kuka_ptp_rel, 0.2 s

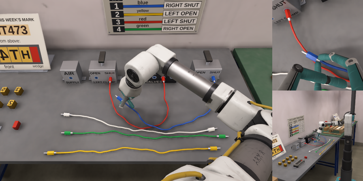R joints 40 56 -49 107 -118 72 5, 528 -186 929, 31 23 -92, -75 -53 -39, 35, tips 0 53 154, 8 4 201, -9 6 200. Torso joints 468. Base. Camera 40 -193 1594, 62 -7 -78, -13 -99 -2

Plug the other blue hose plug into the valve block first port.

PTP_REL {A1 -0.62, A2 1.55, A3 1.60, A4 -1.81, A5 -1.14, A6 -0.50, A7 5.38}
GRIP(32.1)
